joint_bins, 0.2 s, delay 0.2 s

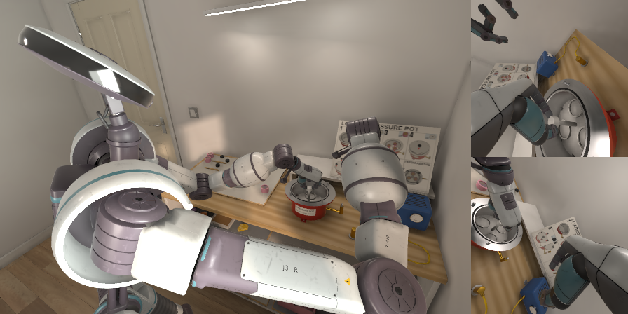R joints 79 36 -50 95 51 -72 -18, 847 -154 1136, 38 -27 -89, 58 81 0, 35, tips 21 20 153, 22 96 154, 8 54 93. L joints 52 19 -37 101 17 -77 -9, 784 65 961, 31 32 -90, -75 66 -3, 8, tips 23 -37 153, 24 -76 155, 9 -56 79. Torso joints 528. Base. Camera 76 -598 1640, 39 79 -46, 87 -49 -10

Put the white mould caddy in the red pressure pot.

128 128 128 128 128 128 128 73 128 128 128 128 128 128 128 128 128 127 128 128 127 127 130 128 0 128 128 128 128 128 128 128 128 128 128 128 128 128
